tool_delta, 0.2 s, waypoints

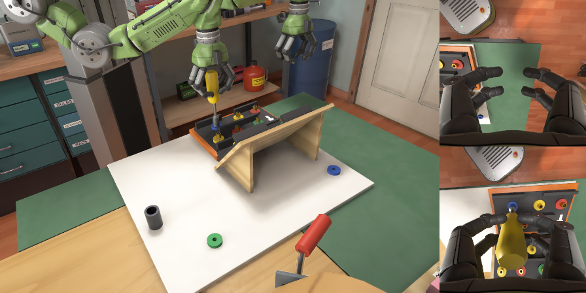R -46 381 785, 0 100 0, 88 0 48, 14, tips 19 -15 130, 18 15 131, -18 15 130, -18 -16 131. L 221 373 970, 0 100 0, 86 0 51, 30, tips 18 23 131, 18 -23 131, -18 -22 130, -18 23 131. Base. Camera 529, -4 59 81, 100 7 0

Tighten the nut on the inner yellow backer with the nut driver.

R500500495500500497486t500507495i500486491m500488492r500515491 L500500500500500500501t500500500i500500501m500499501r500500501 B500500500
